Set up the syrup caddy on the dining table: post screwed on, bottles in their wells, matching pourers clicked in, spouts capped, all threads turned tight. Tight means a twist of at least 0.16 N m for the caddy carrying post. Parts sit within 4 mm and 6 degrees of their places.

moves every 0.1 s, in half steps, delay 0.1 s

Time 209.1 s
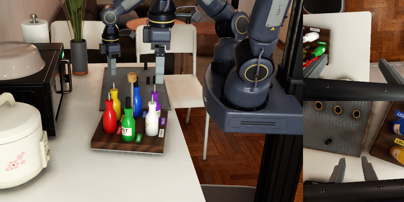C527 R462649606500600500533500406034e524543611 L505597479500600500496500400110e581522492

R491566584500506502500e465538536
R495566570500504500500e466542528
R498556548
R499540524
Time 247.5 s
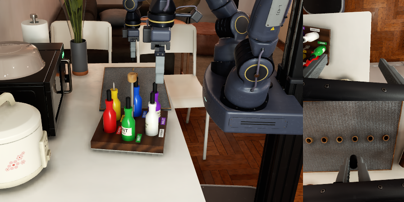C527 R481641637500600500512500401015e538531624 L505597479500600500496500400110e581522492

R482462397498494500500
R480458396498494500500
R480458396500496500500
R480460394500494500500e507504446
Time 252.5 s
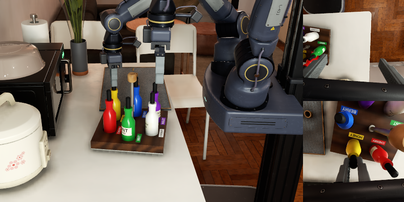C527 R468643564500600500523500403015e532545584 L505597479500600500496500400110e581522492

hold
R502496502
R502480502
R502458502500500502540
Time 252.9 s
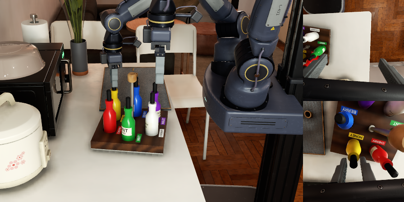C527 R468642564500600500523500403028e533545584 L505597479500600500496500400110e581522492

R509434509500500500540
R520418519500500500538
R538416531
R560422536
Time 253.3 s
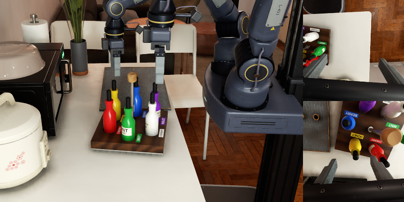C527 R469630566500600500523500403071e537539588 L505597478500600500496500400110e581522492

R581436531e576444534
R597450517e583448531
R602466506e583456529
R607474500
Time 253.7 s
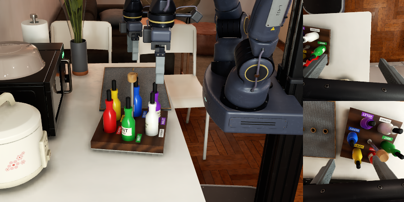C527 R487616571499600500523500403080e552527595 L506597479500600500496500400110e581522492

R609480496
R607482496
R603484498
R595488499
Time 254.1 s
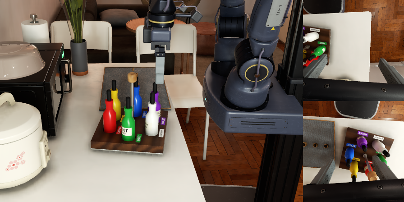C527 R509612570500600500523500403080e569520603 L506597479500600500496500400110e581522492

R573494500
R548498502
R524498503
hold
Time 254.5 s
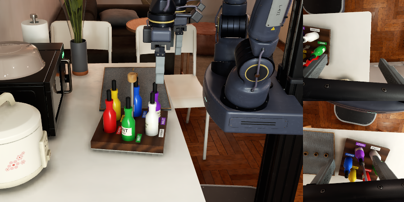C527 R522611570500600500523500403080e578517611 L506597479500600500496500400110e581522492

hold
hold
hold
hold
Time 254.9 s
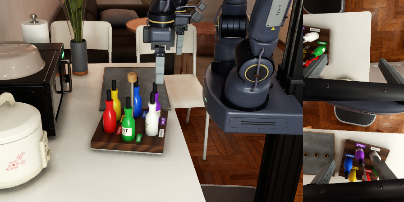C527 R522611570500600500523500403080e579517612 L505597479500600500496500400110e581522492

hold
hold
hold
hold
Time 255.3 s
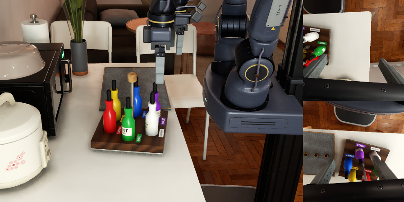C527 R522611570500600500523500403080e579517612 L505597479500600500496500400110e581522492

hold
hold
hold
hold
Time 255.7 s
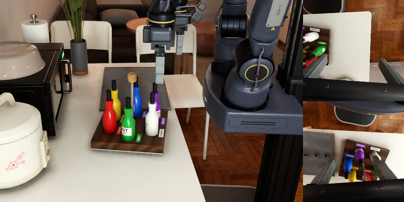C527 R522611570500600500523500403080e579517612 L505597479500600500496500400110e581522492

done
